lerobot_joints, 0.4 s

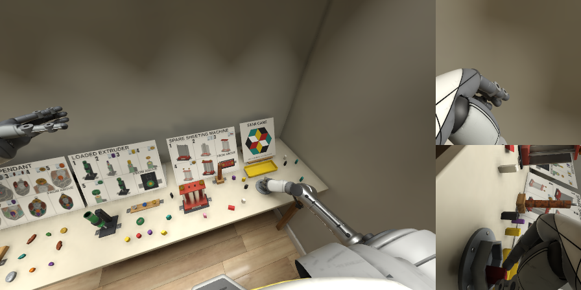R joints -13 39 -3 101 76 -31 -107, 516 -460 44, 73 -22 -65, 32 95 3, 5, tips 16 36 134, 17 67 135, 7 47 73, -11 44 66. L joints 10 66 -3 134 37 -32 133, 598 288 586, 44 -90 -1, -89 -44 12, 104, tips 9 10 133, 25 -112 135, 7 -113 135, -11 -113 131. Torso joints 914. Base. Camera 133 -25 800, 71 -23 -67, -30 -95 0
{"right_j1.pos": -13.2, "right_j2.pos": 39.1, "right_j3.pos": -3.1, "right_j4.pos": 100.6, "right_j5.pos": 76.0, "right_j6.pos": -31.2, "right_j7.pos": -106.8, "right_grip.pos": 5, "right_thumb_x.pos": 16.1, "right_thumb_y.pos": 35.6, "right_thumb_z.pos": 133.9, "right_index_x.pos": 17.2, "right_index_y.pos": 67.1, "right_index_z.pos": 135.0, "right_middle_x.pos": 7.3, "right_middle_y.pos": 47.1, "right_middle_z.pos": 73.1, "right_ring_x.pos": -11.0, "right_ring_y.pos": 44.1, "right_ring_z.pos": 65.7, "left_j1.pos": 9.7, "left_j2.pos": 66.3, "left_j3.pos": -3.0, "left_j4.pos": 134.2, "left_j5.pos": 37.2, "left_j6.pos": -32.1, "left_j7.pos": 132.6, "left_grip.pos": 100, "left_thumb_x.pos": 8.8, "left_thumb_y.pos": 9.9, "left_thumb_z.pos": 133.1, "left_index_x.pos": 24.9, "left_index_y.pos": -112.5, "left_index_z.pos": 134.8, "left_middle_x.pos": 6.5, "left_middle_y.pos": -112.5, "left_middle_z.pos": 135.3, "left_ring_x.pos": -11.4, "left_ring_y.pos": -113.2, "left_ring_z.pos": 131.3, "t1.pos": 914.3, "forward.pos": 0.0, "left.pos": 0.0, "turn_left.pos": 0.0}

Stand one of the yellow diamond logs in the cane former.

{"right_j1.pos": -12.7, "right_j2.pos": 35.5, "right_j3.pos": -1.8, "right_j4.pos": 106.2, "right_j5.pos": 58.0, "right_j6.pos": -36.2, "right_j7.pos": -86.9, "right_grip.pos": 8, "right_thumb_x.pos": 15.9, "right_thumb_y.pos": 32.3, "right_thumb_z.pos": 133.9, "right_index_x.pos": 16.2, "right_index_y.pos": 67.9, "right_index_z.pos": 134.9, "right_middle_x.pos": 6.3, "right_middle_y.pos": 45.7, "right_middle_z.pos": 78.6, "right_ring_x.pos": -11.0, "right_ring_y.pos": 43.1, "right_ring_z.pos": 70.7, "left_j1.pos": 9.7, "left_j2.pos": 66.3, "left_j3.pos": -3.1, "left_j4.pos": 134.1, "left_j5.pos": 37.2, "left_j6.pos": -32.0, "left_j7.pos": 132.6, "left_grip.pos": 100, "left_thumb_x.pos": 8.8, "left_thumb_y.pos": 9.9, "left_thumb_z.pos": 133.1, "left_index_x.pos": 24.9, "left_index_y.pos": -112.5, "left_index_z.pos": 134.8, "left_middle_x.pos": 6.5, "left_middle_y.pos": -112.5, "left_middle_z.pos": 135.3, "left_ring_x.pos": -11.4, "left_ring_y.pos": -113.2, "left_ring_z.pos": 131.3, "t1.pos": 914.3, "forward.pos": 0.0, "left.pos": 0.0, "turn_left.pos": 0.0}
